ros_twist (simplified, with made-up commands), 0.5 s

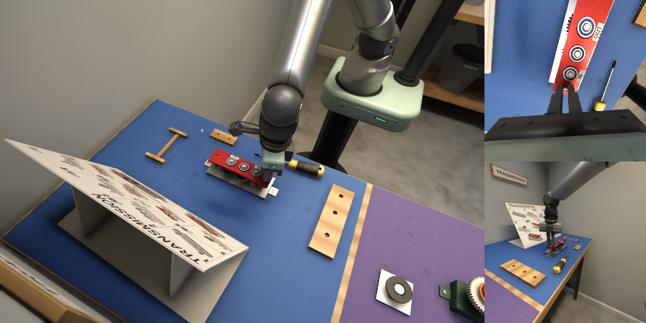R 576 -120 927, 0 0 -100, -93 -38 0, 9. Camera 977 -17 1496, -56 -25 -79, -45 89 5

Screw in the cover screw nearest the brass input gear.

twist: {linear: {x: -0.001, y: 0.000, z: 0.000}, angular: {x: 0.00, y: 0.00, z: -2.20}}
gripper: {position: 0.000}
